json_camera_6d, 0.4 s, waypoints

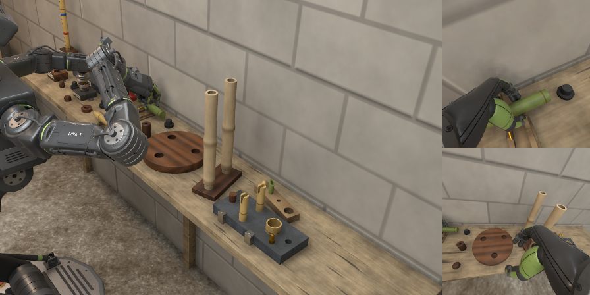R -252 -149 1459, -15 55 82, 97 -10 24, 51, tips 15 14 125, 24 79 125, 6 80 125, -10 40 66, -21 39 60. L -296 -178 2010, 17 94 28, -75 31 -58, 36, tips 15 -21 125, 23 -71 126, 6 -72 125, -10 -40 66, -21 -39 60. Base. Camera 971, 4 -85 -53
{"right": {"position": [-0.252, -0.149, 1.459], "rotation": [-0.216, -0.827, 0.519, 0.965, -0.102, 0.240], "gripper": 0.051, "thumb": [0.015, 0.014, 0.125], "index": [0.024, 0.079, 0.125], "middle": [0.006, 0.080, 0.125], "ring": [-0.010, 0.040, 0.066], "little": [-0.021, 0.039, 0.060]}, "left": {"position": [-0.296, -0.178, 2.010], "rotation": [0.635, 0.112, -0.764, -0.752, 0.314, -0.580], "gripper": 0.036, "thumb": [0.015, -0.021, 0.125], "index": [0.023, -0.071, 0.126], "middle": [0.006, -0.072, 0.125], "ring": [-0.010, -0.040, 0.066], "little": [-0.021, -0.039, 0.060]}, "base": [0.000, 0.000, 0.000]}

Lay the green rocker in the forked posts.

{"right": {"position": [-0.252, -0.149, 1.459], "rotation": [-0.216, -0.827, 0.519, 0.965, -0.102, 0.240], "gripper": 0.051, "thumb": [0.015, 0.014, 0.125], "index": [0.024, 0.080, 0.125], "middle": [0.006, 0.080, 0.125], "ring": [-0.010, 0.040, 0.065], "little": [-0.021, 0.039, 0.059]}, "left": {"position": [-0.296, -0.174, 2.012], "rotation": [0.636, 0.111, -0.764, -0.752, 0.315, -0.580], "gripper": 0.014, "thumb": [0.015, -0.025, 0.124], "index": [0.023, -0.068, 0.126], "middle": [0.006, -0.064, 0.125], "ring": [-0.010, -0.040, 0.065], "little": [-0.021, -0.039, 0.059]}, "base": [0.000, 0.000, 0.000]}
